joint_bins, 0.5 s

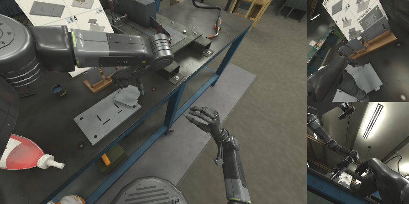R joints 0 8 19 97 141 -76 -104, 406 -216 1, 61 79 0, 0 0 100, 36, tips 15 21 125, 24 72 125, 6 72 125, -10 40 66, -22 39 59. L joints 115 -1 -108 78 -98 107 -48, 536 19 49, -8 11 -99, -49 -87 -5, 96, tips 15 9 124, 24 -103 125, 6 -104 125, -10 -40 66, -21 -39 59. Torso joints 135. Base. Head -8 42. Camera 179 -22 450, 56 -10 -82, -14 -99 2

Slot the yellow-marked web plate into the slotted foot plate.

128 128 128 128 128 128 128 96 128 128 128 128 128 128 128 128 128 128 128 128 128 128 128 118 129 126 129 120 125 132 253 128 128 128 128 128 128 128 128 128 128 128 128 128 128 128 128 128 128 128 128 128
